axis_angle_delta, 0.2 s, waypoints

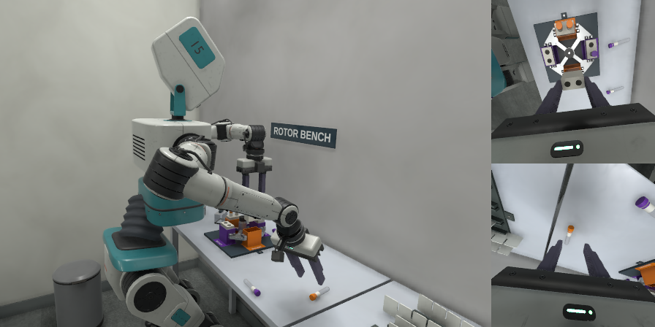R 290 -476 762, 52 10 -85, -28 96 -6, 54. L 319 -124 877, 0 0 -100, 100 0 0, 55. Base. Camera -306 -1068 1232, 52 84 -18, 85 -52 3

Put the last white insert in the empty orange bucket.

right position: -0.1 -1.5 -0.8; rotation: 0.46 -0.24 -0.85 7.0
left position: -0.1 -0.2 -2.3; rotation: -0.69 -0.04 0.72 0.5; gripper: 4.9
base: 0.0 0.0 0.0
